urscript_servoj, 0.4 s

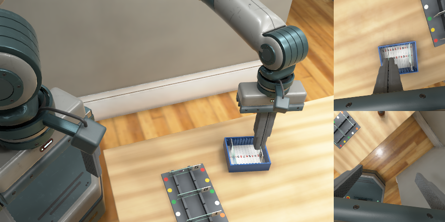R joints 98 40 -88 89 -84 97 -130, 662 -253 267, 0 0 -100, 0 -100 0, 128. L joints 80 13 -85 39 83 -80 -28, 821 168 56, 5 -6 -100, -81 -59 0, 0. Torso joints 715. Camera 925 -383 732, -37 57 -74, 84 54 0
servoj([1.7132, 0.6911, -1.5317, 1.5559, -1.4646, 1.7005, -2.2662]) # right
rq_move(0) # right
servoj([1.3913, 0.2210, -1.4751, 0.6741, 1.4519, -1.3958, -0.4931]) # left
rq_move(255) # left
set_torso([0.715])

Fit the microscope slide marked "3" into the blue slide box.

servoj([1.3771, 0.2159, -1.4733, 0.6598, 1.4463, -1.3825, -0.5023]) # left
